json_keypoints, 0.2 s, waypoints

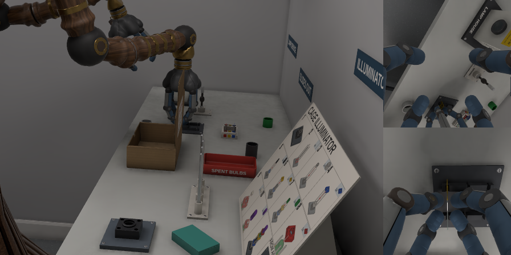R 604 -34 34, 0 0 -100, 25 -97 0, 20, tips 0 -20 178, 20 0 178, 0 19 179, -20 0 179. L 543 231 190, 40 -1 -92, 59 77 25, 89, tips 0 55 179, 55 0 179, 0 -55 179, -55 0 179. Base. Camera -119 -1523 565, 43 84 -32, 90 -44 5
{"right": {"points": [603.7, -34.0, 154.1, 599.1, -14.6, 34.1, 609.1, -53.2, 34.1], "thumb": [0.0, -20.1, 178.5], "index": [20.2, 0.1, 178.4], "middle": [0.3, 19.4, 178.8], "ring": [-20.1, -0.3, 178.7]}, "left": {"points": [495.5, 231.6, 299.6, 575.7, 272.8, 203.3, 511.2, 188.7, 175.8], "thumb": [0.0, 54.5, 179.2], "index": [54.6, 0.0, 178.8], "middle": [0.0, -54.5, 178.7], "ring": [-54.6, 0.0, 178.8]}, "base": [0.0, 0.0, 0.000]}

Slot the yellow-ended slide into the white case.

{"right": {"points": [603.0, -33.9, 154.8, 599.1, -17.2, 34.8, 607.7, -50.4, 34.8], "thumb": [0.0, -17.1, 178.5], "index": [17.1, 0.1, 178.4], "middle": [0.3, 15.4, 178.8], "ring": [-16.6, -0.3, 178.7]}, "left": {"points": [495.7, 231.5, 299.4, 576.0, 272.8, 203.2, 511.3, 188.6, 175.6], "index": [54.9, 0.0, 178.8], "middle": [0.0, -54.9, 178.8], "ring": [-55.0, 0.0, 178.8]}, "base": [0.0, 0.1, 0.000]}
